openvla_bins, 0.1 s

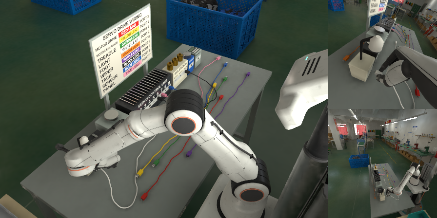R -275 239 1251, -22 60 77, 55 -57 61, 3, tips 23 49 177, 23 81 179, 9 64 89, -14 61 79, -31 59 72. Base. Camera 1095, -1 -74 -67

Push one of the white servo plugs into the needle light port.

128 128 129 128 128 128 0 128 130 127 128 126 127 128 128 128 128 128 128 128 128 128 128 128 128
